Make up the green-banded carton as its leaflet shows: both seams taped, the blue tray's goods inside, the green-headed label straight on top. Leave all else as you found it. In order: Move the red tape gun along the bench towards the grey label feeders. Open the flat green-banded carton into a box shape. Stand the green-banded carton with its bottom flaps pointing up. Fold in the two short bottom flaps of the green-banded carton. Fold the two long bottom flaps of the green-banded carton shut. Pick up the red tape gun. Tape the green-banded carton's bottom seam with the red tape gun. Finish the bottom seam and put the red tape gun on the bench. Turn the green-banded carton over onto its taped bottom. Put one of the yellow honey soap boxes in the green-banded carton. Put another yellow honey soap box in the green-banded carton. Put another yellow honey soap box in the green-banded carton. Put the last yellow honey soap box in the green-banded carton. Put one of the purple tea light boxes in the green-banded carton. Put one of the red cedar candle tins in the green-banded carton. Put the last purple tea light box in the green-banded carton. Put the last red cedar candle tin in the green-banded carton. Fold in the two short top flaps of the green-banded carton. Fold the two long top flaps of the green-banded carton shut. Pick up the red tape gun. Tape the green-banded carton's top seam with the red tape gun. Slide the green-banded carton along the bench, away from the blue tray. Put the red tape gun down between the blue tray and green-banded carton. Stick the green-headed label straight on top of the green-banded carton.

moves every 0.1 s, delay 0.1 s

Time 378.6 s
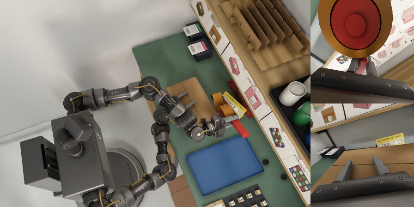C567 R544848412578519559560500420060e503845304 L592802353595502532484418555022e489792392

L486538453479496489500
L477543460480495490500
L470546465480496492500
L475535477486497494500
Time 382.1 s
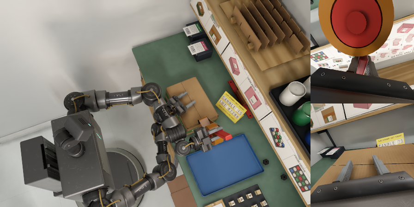C567 R544848412578519559560500420060e503845304 L575808347592501539467448579022e489802395

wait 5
L502501501
hold
hold
hold
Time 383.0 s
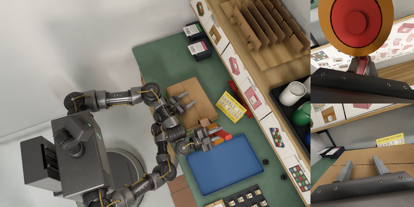C567 R544848412578519559560500420060e503845304 L575808347592500538467448579022e489802395

L499495508493500496500
L496489515486500493500
L492485524482500491500
L490487528481500492500
L488490532481499491500
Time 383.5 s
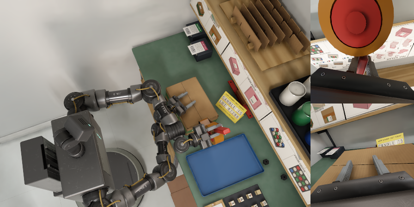C567 R544848412578519559560500420060e503845304 L572803354592500538464469588022e488801403

L488492533481499491500
L488494533482499491500
L488496532483500492500
L488500531484500493500
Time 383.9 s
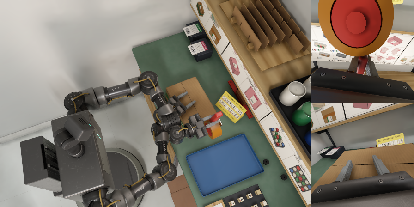C567 R544848412578519559560500420060e503845304 L567800365592500539461495592022e484801415

L489503529486500493500
L493506522490500495500
L497507515494500497500
L498506512
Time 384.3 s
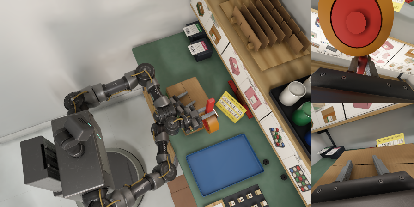C567 R544848412578519559560500420060e503845304 L563801374592499538462510592022e481799424

L497506514
L494506522499499501500
L491506528499500500500
L490506531499500500500
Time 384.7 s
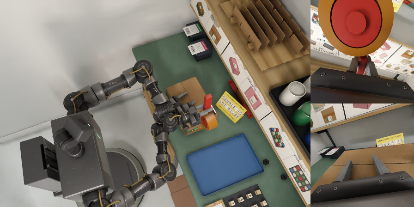C567 R544848411578519559560500420060e503845304 L560801380592500539462514591022e478799430

R503512500 L491506529
R502505501 L493506525
R498497500497499503500 L495506520499499500500
R481493492 L496506516
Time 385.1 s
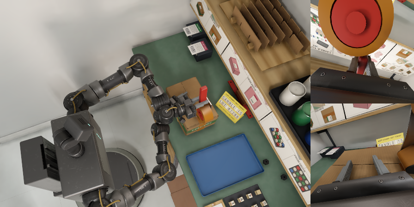C567 R544848412578521559560500420060e503845304 L557801388592500538462515591022e472799438

R465491482500499501500 L496506514
R456496476502499499500 L495506513
R463503477503500497500 L494506515
R478514485502500497500 L493506520
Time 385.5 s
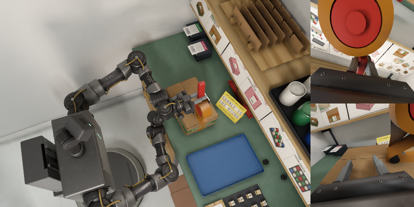C567 R531845405577520560561501421060e508840302 L555801394592500539462516591022e469798442

R491520494e502490504 L491506525
R499517499e498501502 L488506529
L487506532
L488506535
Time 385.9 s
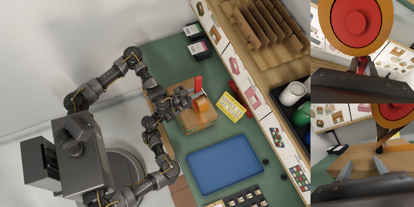C567 R527848403578515561562500421060e509836303 L551801402592499539462516591022e462796450

L488506536
L488506537
L487506537
L487506538
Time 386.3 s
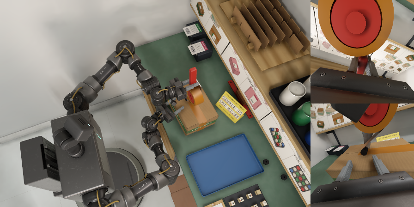C567 R527848403578514561562500421060e509836303 L546801415592499539462516591022e451795459

L487506537
L488506537
L488506537e467489516
L488506536e468489514
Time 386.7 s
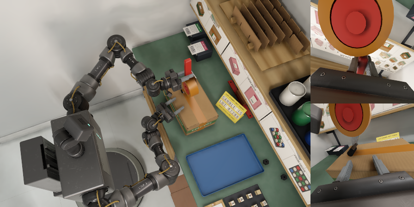C567 R527848403578514561561500421060e509836303 L540801429592499539462517591022e439793466

L488506536500500501500e467492513
L487506538497500499500e465501514
L486506541492500497500e462506512
L485508541487500495500
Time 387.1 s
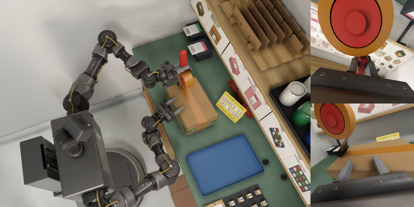C567 R527848403578514561562500421060e509836303 L534801442592499539463522590022e426792472

L486510540483500493500
L486509537481500491500
L486511536480500491500
L486514534480499491500
